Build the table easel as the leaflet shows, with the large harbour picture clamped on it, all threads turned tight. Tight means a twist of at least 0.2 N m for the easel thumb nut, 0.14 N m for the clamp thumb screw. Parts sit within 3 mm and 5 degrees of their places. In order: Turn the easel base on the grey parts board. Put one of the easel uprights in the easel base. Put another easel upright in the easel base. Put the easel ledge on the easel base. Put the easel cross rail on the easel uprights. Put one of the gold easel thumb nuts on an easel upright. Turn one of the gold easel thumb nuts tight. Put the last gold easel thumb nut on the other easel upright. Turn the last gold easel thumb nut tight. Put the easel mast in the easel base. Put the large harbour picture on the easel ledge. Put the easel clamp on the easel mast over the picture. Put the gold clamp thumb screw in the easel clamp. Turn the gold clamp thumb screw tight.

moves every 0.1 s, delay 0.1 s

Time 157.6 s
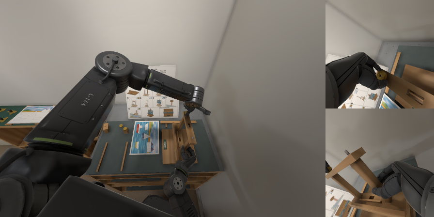C548 R534644311492523597598521503015t512522605i517550605m503550606r489550602l477546592e545629201 L538617350478598500456490411012t512479605i513444606m505464562r492466556l482467550e466542323 E517546

Lt502482494i502518493m500500498r500500497l501500498
Lt503475491i504522491m500500497
Lt503483495i503515495l501500498
L499499499499502500500t501490497i501509497m500500497r500500498l501500498
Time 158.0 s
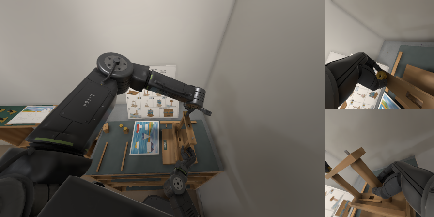C548 R534644311492523597598521503015t512523605i517550605m503550606r489550602l477546592e545629201 L538617350478598500458491410010t513477604i514445606m505463559r492466553l483467548e466543323 E517546

L499499498496513500500i500510497r500500498
L499499498494526500500m500500497r500500498l500500498
L499499498492536500500r500500498l500500498
L499499499491542500500t501488497i501512497m500500497r500500498l500500498
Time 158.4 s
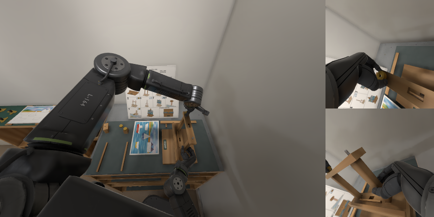C548 R534644311492523597598521503015t512523605i517550605m503550606r489550602l477546592e545629201 L538617350478597499440486421011t513478604i513445605m506463556r492467551l483467546e462543324 E517546

L498499499490544499500t501486497i502514496r500500498
L499498499490545499500t501484496i502516495m500500498r500499498l500499499
L499499499490545499500t500482495i503518494m500499498l500499499
L499499499490544499500t501480493i504521492
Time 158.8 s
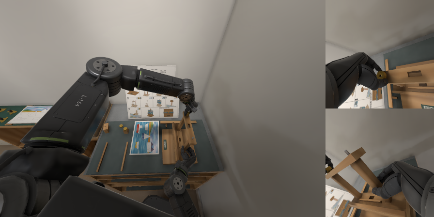C548 R534644311492523597598520503015t512523605i517550605m503550606r489550602l477546592e545629201 L537617349477597500412479458010t514477604i512445605m506463553r492466548l482467544e457547325 E517546

L499499499490544499500t501479492i504523491r499499499l500499499
L499499499490544499500
L499499499490545499500e515524499
L499499498490544499500r500499499l500499499
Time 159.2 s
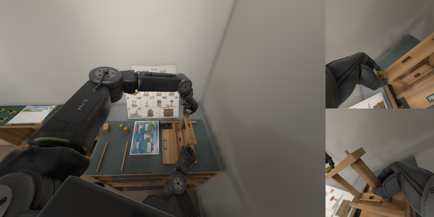C548 R534644311492523597598520503015t512523605i517550605m503550606r489550602l477546592e545629201 L537617349477597500403477505010t514476604i512445605m506462553r491465548l482466543e457555325 E517546

L499499498491536499500
L500498498494526499500t500484495i503517494
Lt500495499i501506499l500500501
L499499499500503500500t500501500i500499500r500501501l500501501
